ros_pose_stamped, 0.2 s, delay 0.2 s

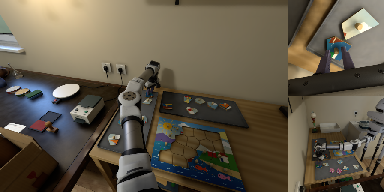R 955 97 34, 9 11 -99, -75 66 0, 27. Base. Camera 255 15 561, 77 14 -62, 18 -98 0
pose: {position: {x: 0.9548, y: 0.0967, z: 0.0339}, orientation: {x: -0.411, y: 0.909, z: 0.029, w: 0.064}}
gripper: {position: 0.0271}
base: {forward: 0.0000, left: 0.0000, turn_left: 0.000}

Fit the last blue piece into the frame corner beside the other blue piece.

pose: {position: {x: 0.9550, y: 0.0976, z: 0.0271}, orientation: {x: -0.411, y: 0.909, z: 0.029, w: 0.064}}
gripper: {position: 0.0001}
base: {forward: -0.0001, left: -0.0001, turn_left: 0.000}
